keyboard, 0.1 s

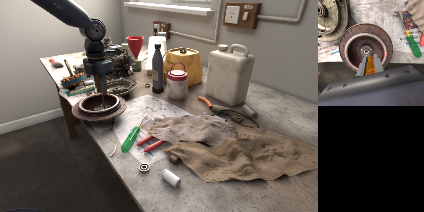R -220 337 716, 0 100 0, 80 0 -59, 19. Base. Camera 461, 0 49 87, 100 0 0

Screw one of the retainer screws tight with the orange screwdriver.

> q13 x19
